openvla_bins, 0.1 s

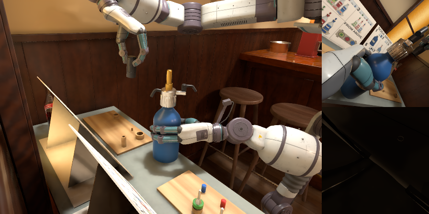R -102 -165 735, -6 91 40, 91 22 -35, 23, tips 22 38 153, 34 80 154, 9 82 154. L 14 67 771, -76 -12 64, 65 -28 71, 84, tips 22 -7 153, 30 -111 155, 7 -112 154. Base. Camera 498, 3 -91 -40

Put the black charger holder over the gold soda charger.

135 118 120 129 112 121 17 128 128 128 128 128 128 128 128 128 128 128 128 128 128 128 147 128 128 128 128 128 128 128 128 128 128 128 128
